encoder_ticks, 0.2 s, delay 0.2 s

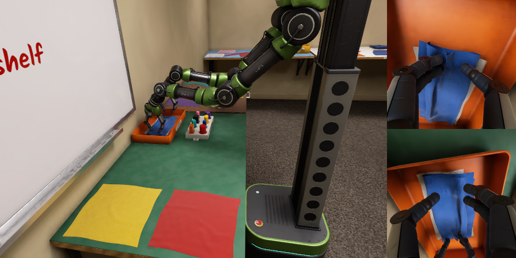R joints -11 34 70 -9 -64 -165, 726 -112 69, 0 0 -100, -100 4 0, 39, tips 0 -29 145, 12 28 147, -12 27 147. L joints -14 38 56 -14 -57 -159, 743 84 34, 0 0 -100, 100 7 0, 30, tips 0 24 145, 12 -23 147, -12 -23 147. Torso joints 599. Base. Camera 263 1164 614, 21 -86 -46, -98 -21 -6
1923,2434,2841,1942,1315,166,39,0,-29,145,12,28,147,-12,27,147,1893,2483,2690,1893,1403,242,30,0,24,145,12,-23,147,-12,-23,147,599,0,0,2048

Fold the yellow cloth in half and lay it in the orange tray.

1923,2434,2841,1942,1315,166,40,0,-29,145,12,28,146,-12,28,147,1890,2463,2787,1900,1331,227,30,0,24,146,12,-23,147,-12,-23,147,599,0,0,2048
